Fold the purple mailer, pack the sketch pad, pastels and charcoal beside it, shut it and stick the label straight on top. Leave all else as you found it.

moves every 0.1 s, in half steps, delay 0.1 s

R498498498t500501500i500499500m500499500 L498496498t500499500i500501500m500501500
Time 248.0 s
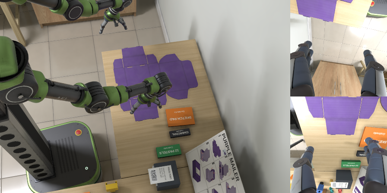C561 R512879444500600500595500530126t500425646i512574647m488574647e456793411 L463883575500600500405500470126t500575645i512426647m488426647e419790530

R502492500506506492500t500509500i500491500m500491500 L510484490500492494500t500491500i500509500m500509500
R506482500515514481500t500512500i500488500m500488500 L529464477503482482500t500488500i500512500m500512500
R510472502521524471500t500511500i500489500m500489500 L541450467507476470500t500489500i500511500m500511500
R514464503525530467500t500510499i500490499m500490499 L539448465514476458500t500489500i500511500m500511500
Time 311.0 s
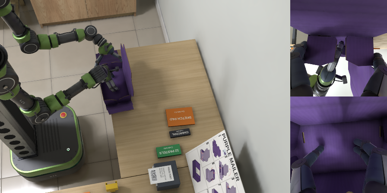C561 R466909499537593505525495403076t500453645i512546647m488546647e381858427 L460904519521550416598496522126t500593634i512421643m488417639e353858530

Li500514506
Lt500494503i500515505m500504502
Lt500493504i500516506m500504503
Lm500506503
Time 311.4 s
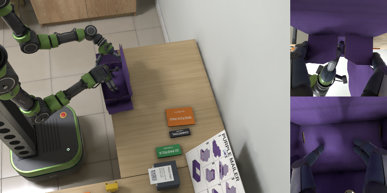C561 R466909499538593505525495403076t500453645i512546647m488546647e381858427 L459904519521550416598496521126t500589636i512423644m488421642e353858530

Lt500488507i500520507m500510505
Rm500498500 Lt500486508i500523507m500513506
Lt500486508i500524507
R498512496t500502500i500496500m500495500 Lt500485508i500525507m500512505
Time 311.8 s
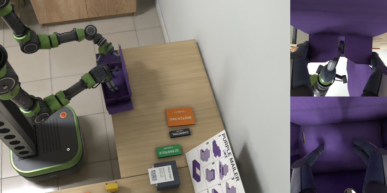C561 R466909499538593505525495403076t500453645i512546647m488547647e381858427 L459904519521550416598496522126t500587637i512425646m488425645e353858530

R498470496t500511500i500488500m500488500 Lm500513504
R498422492498500502500t500512500i500488500 Li500526507m500514505
R505378474504498500500t500503500i500499500m500499500 Lt500484508i500526506m500515505
R508362448514494501500t500513498i500490499m500490499
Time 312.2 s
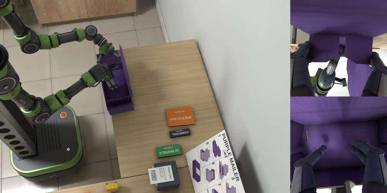C561 R466903498537593505525495403057t500462646i512536647m488537647e381858427 L460904519521550416598496522126t500588637i512426646m488427646e353858530

R513382410524490501500t500503500i500497500m500496500 Lt500482509i500526506m500515505
R520406381534488501500t500510498i500491499m500491499 Lt500481509i500526506m500516505
R525428361540486503500t500498500i500501500m500500501
R529440353544484504500m500501500 Lt500479509i500527505m500517504
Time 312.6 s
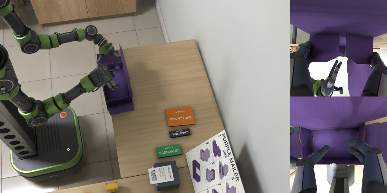C561 R468886488536592516529505405047t500468645i512532646m488532646e379858423 L460904519520550416598496521126t500589637i512428647m488429647e353858530

R530450349544484504500t500496501 Lt500478510m500518505
R532460345542484504500m500501500 Li500528506m500519505
R532484345536486505500 Lt500477510i500529506m500520505
R534510345528488507500
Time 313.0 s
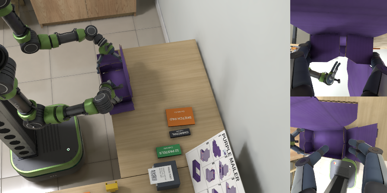C561 R474876462531585544538531413050t500466645i512533646m488533646e379858420 L460904519520550416598496521126t500589637i512428647m488429647e353858530

R532540349520496509500 Lt500475510i500530505m500522505
R531560355516502509500 Li500531505m500523505
R527576367512510506500 Lt500474511i500532506m500524506
R522584385508514506500 Lm500525506
